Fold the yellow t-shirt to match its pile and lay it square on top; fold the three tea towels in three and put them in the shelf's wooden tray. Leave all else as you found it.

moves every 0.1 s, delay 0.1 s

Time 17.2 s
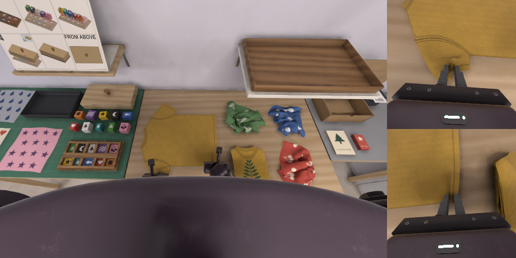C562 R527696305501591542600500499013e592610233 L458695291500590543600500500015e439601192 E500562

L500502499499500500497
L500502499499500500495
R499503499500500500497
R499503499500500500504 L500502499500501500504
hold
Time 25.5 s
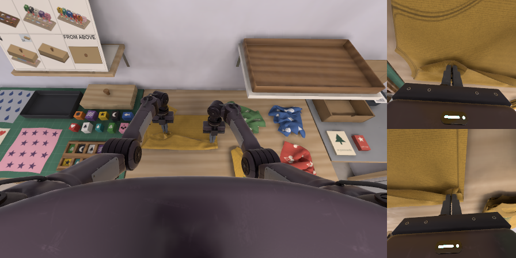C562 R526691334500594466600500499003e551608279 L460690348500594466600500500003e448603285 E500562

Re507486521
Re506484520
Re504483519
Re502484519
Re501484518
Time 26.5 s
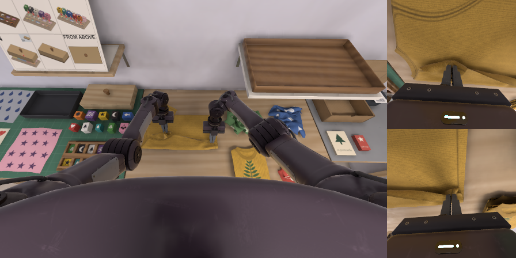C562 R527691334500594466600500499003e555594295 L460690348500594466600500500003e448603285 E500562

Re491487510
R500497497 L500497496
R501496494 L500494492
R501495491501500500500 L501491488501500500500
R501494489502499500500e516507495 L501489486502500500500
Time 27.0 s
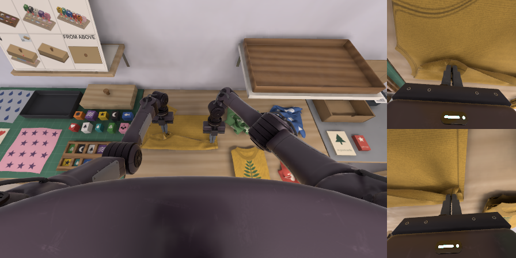C562 R527690333500594466600500499003e555591297 L460689346500594466600500500003e448605282 E500562

R500493494504500500500e517501499 L500489485
R499492495504500500500e518490507 L500489484502500500500
R500494488501500500500e518486509 L500489484
R502496484500500500500e517492504 L500489484502500500500
R501496485501500500500e516498499 L500489483502500500500
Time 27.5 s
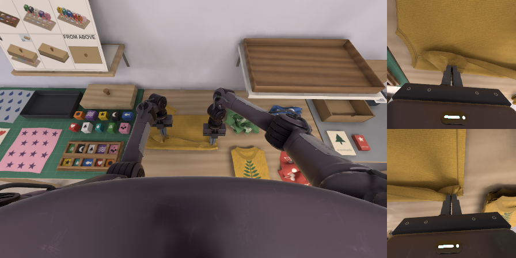C562 R526687329500596471600500499003e567590297 L460683339500595470600500500003e450612269 E500562

R500496486502500500500e514500497 L500490481502500500500
R500496486502500500500e513499497 L500490480502501500500e507504483
R500497485503500500500e514497497 L500490478502501500500e509503483
R500497484503500500500e515495498 L499493482502500500500e508502485
R500497484502500500500e514494499 L500497490
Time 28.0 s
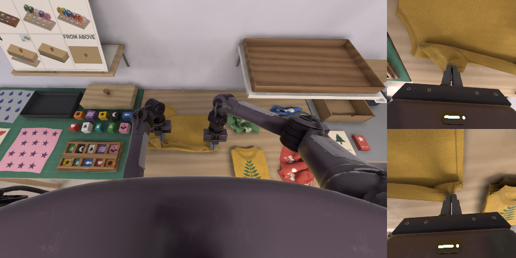C562 R526686321500597475600500499003e576590295 L460678329500597475600500499003e454616257 E500562

R500498487502500500500e509495500 L500499497
hold
R500499498
hold
hold
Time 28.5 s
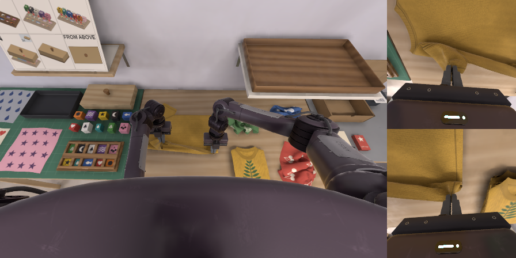C562 R526685317500597477600500499003e581588295 L460677328500597475600500499003e455617255 E500562

hold
hold
hold
R499499499
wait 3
L499498496502500500500
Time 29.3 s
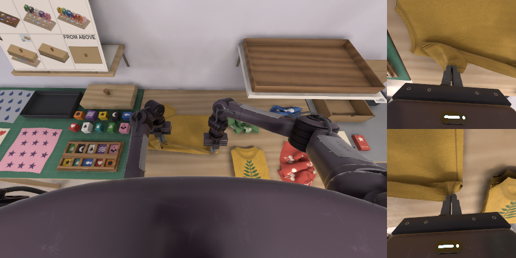C562 R526685317500597477600500499003e581588295 L460677328500597475600500499003e455617255 E500562

R500499498e499496504 L499497492504500500500
Re499494505 L499497489505500500500
R500499498 L499496488506500499500
L499495488507500499500
L499496487508500500500
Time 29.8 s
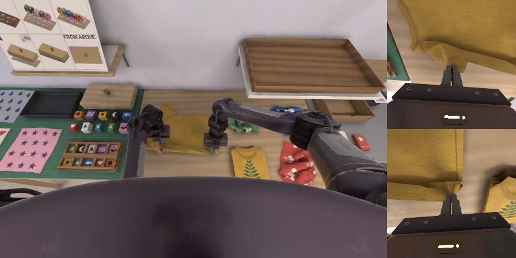C562 R526685317500597477600500499003e581586296 L459676323500599484600500500003e455618247 E500562

R500499498 L499496487508500500500
L499496487507500500500
R499499498 L499496488507500500500
L498496488506500500500
R499499499501499500500 L499497490505500499500
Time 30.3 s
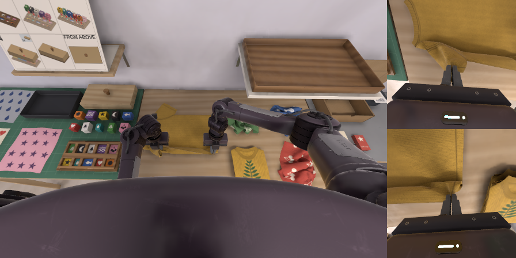C562 R526685317500597477600500499003e581586296 L459674317500600498600500500003e451619234 E500562

R500499499 L499497492505500499500
L500498495
hold
L500500499
hold
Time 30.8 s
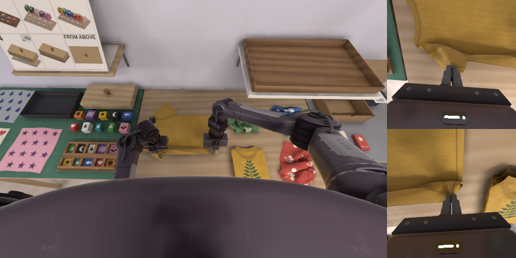C562 R526685317500598478600500500003e582586296 L459673315501600503600499500003e448618227 E500562

hold
hold
R500499500499500500500 L499500503499500500500
R500499501498500500500 L499500508498500500500
R500499502497500500500e492495507 L500501511497500500500
R500500503497500500500e491493509 L500502513497500500500
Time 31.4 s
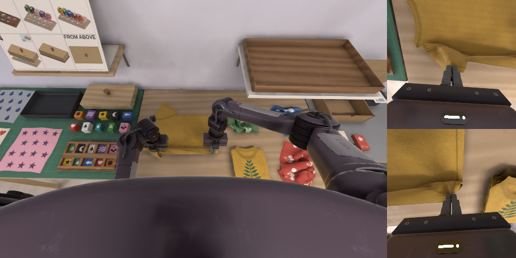C562 R526685317500597476600500500003e581586297 L458673316501600502600499500003e449619230 E500562

R500500503497500500500e490495508 L499503513496500501500
R499500503496500500500e488496507 L499503513496500500500
R500500503496500500500e486497506 L499504514496500500500
R500500504496500500500 L499506515496500500500
R500501503496500500500 L499507515495500500500
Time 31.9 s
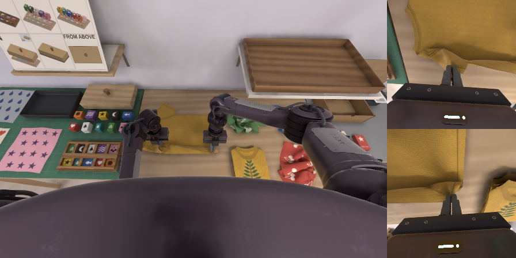C562 R526685319500595470600500500003e576584300 L458675324500600494600500500003e451619241 E500562

R499501503496500500500 L499507514495500500500
R500502504496500500500e481496507 L500508513495500500500
R500502503496500500500e480494508 L500510512495500500500
R500501504497500500500e480496506 L500511512495500500500
R500501503497500500500e479498504 L499511511496500500500
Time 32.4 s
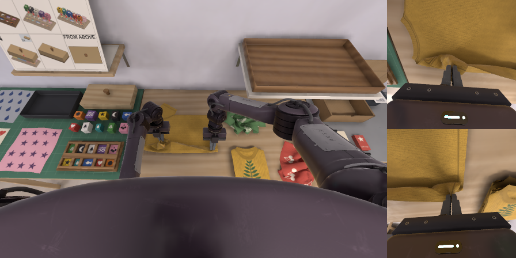C562 R526686322499592462600500500003e568582303 L458680332500599484600500500003e450617255 E500562

R500502502497500500500e479499503 L499511510496500500500
R500502502498500500500e480499503 L500511508496500500500
R500501501498500500500e480499502 L501509507497500500500
R500501500e481500501 L500508505498500500500
R501500499499499499500e485501500 L500504502499500500500
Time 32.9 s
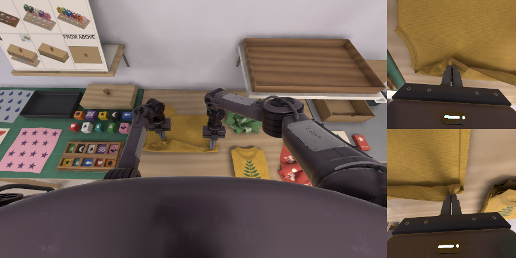C562 R526688324499590457600501499003e559581304 L458687338500597475600500500003e448614266 E500562

R501499498e490501499
R500499498500500500500
L500499499
hold
hold
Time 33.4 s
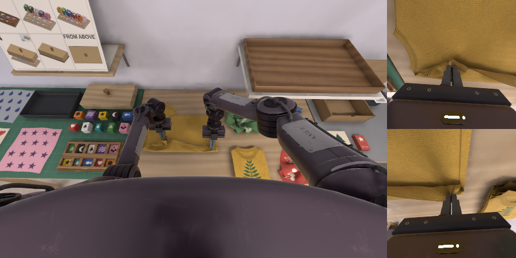C562 R525688324500590456600500500003e556581304 L458688338500597474600500500003e447613268 E500562

hold
R501498497
hold
R501498497
hold
hold
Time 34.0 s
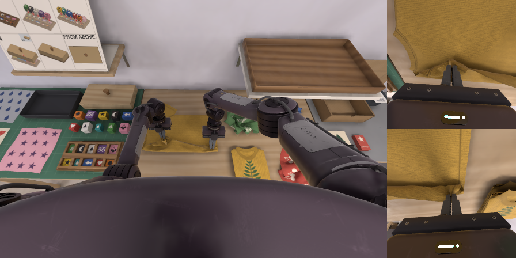C562 R525688324500590456600500500003e557581304 L458688339500597474600500500003e447613268 E500562

hold
R501499498501500500510 L500499499500500500510
hold
R501499499501500500500
R501499499501500500517 L500500500500500500517
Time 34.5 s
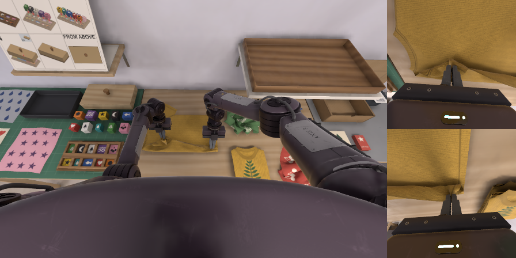C562 R526688324500590457600500500003e558581304 L458688339500597474600500500003e447613268 E500562

R501499499502500500500
R500500499502500500506 L500500500500500500504
R500500500502500500500 L501501500
R500500500503500500500 L501501501501500500500
R501501501504500500500 L500502503503500500500
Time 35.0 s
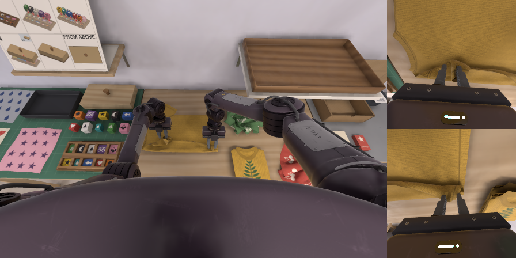C562 R526688325500592460600500500025e560581304 L458689339500597474600500500024e447613269 E500562

R501502502505500500503e505497501 L500503504503500500504
R500503503506500500500e505497501 L500503505503500500500
R500503505506500500500 L500503507504500500500
R501503506506500500500 L500503508504500500500
R501502506506500500500 L500502509503500500500
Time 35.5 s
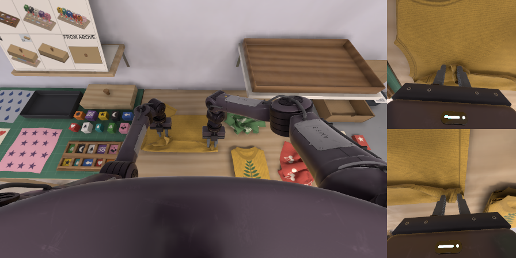C562 R525690327500595470600500500028e565580304 L458691343500598480600500500028e445612270 E500562

R501500505506500500500 L500500508504500500500
R500500506507500500500 L500499508505500500500
R501499506507500500500 L500499507505500500500
R500499506507500500500 L500499508505500500500
R500499507507500500500 L500499509504500500500
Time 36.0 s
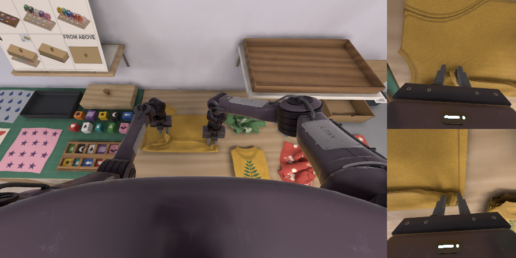C562 R526691331500598481600500500028e570579304 L458692348500599488600500500028e443612271 E500562

R500498507507500500500 L501498510504500500500
R500498508507500500500 L501498510505500500500
R500498508507500500500 L500497510505500500500
R500497508508500500500 L500497510505500500500
R501497507507500500500 L500497509505500500500
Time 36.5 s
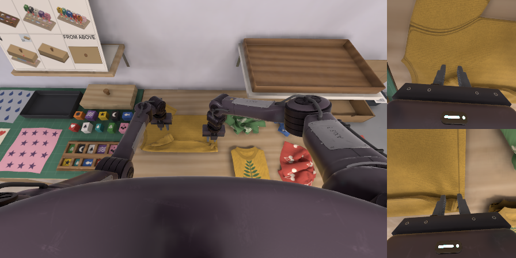C562 R526690336500600495600500500028e574578303 L458691354500600496600500500028e441611272 E500562

R501498504504500500500 L500498506
hold
L500499499
hold
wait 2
R500500499
